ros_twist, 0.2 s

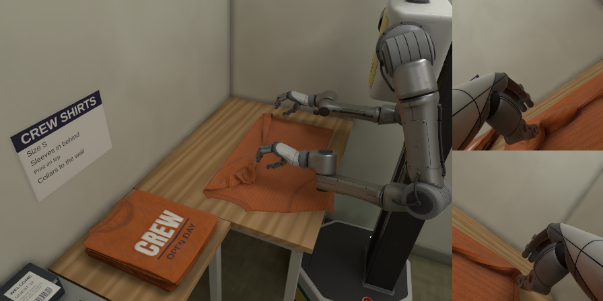R 482 -290 72, 64 -4 -77, 77 -4 64, 33, tips 15 26 134, 24 75 135, 7 75 135, -11 76 132. L 427 176 87, 68 -4 -73, -73 4 -68, 32, tips 15 -27 134, 25 -75 135, 7 -75 135, -11 -75 132. Base. Camera 172 1205 854, 31 -76 -56, -93 -37 0

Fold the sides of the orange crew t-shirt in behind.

right_twist: {linear: {x: -0.037, y: 0.005, z: 0.028}, angular: {x: -0.01, y: 0.12, z: 0.00}}
right_gripper: {position: 0.033}
right_thumb: {thumb_x: 0.000, thumb_y: 0.000, thumb_z: 0.000}
right_index: {index_x: 0.000, index_y: 0.000, index_z: 0.000}
right_middle: {middle_x: 0.000, middle_y: 0.000, middle_z: 0.000}
right_ring: {ring_x: 0.000, ring_y: 0.000, ring_z: 0.000}
left_twist: {linear: {x: -0.036, y: 0.001, z: 0.028}, angular: {x: 0.00, y: 0.10, z: -0.01}}
left_gripper: {position: 0.033}
left_thumb: {thumb_x: 0.000, thumb_y: 0.000, thumb_z: 0.000}
left_index: {index_x: 0.000, index_y: 0.000, index_z: 0.000}
left_middle: {middle_x: 0.000, middle_y: 0.000, middle_z: 0.000}
left_ring: {ring_x: 0.000, ring_y: 0.000, ring_z: 0.000}
cmd_vel: {linear: {x: 0.000, y: 0.000}, angular: {z: 0.00}}
